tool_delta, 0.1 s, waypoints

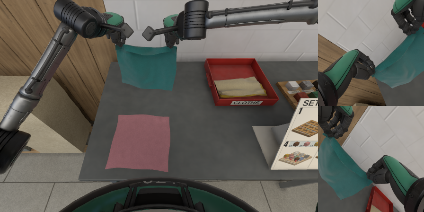R 40 305 490, 1 94 34, -26 -33 91, 0, tips 14 42 125, 22 50 125, 4 50 126, -13 47 121, -28 49 109. L -137 300 490, -1 94 34, -25 32 -91, 0, tips 15 -41 124, 21 -54 125, 4 -52 125, -13 -48 122, -28 -49 109. Base. Head 0 54. Camera 621, 0 82 58, 100 0 0

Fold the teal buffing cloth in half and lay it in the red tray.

R452488501502501500501t502510497i499494498m500497499r500500500l500500500 L547487499499500500501t500494498i499504499m500500499r500499500 B500501500 E499500
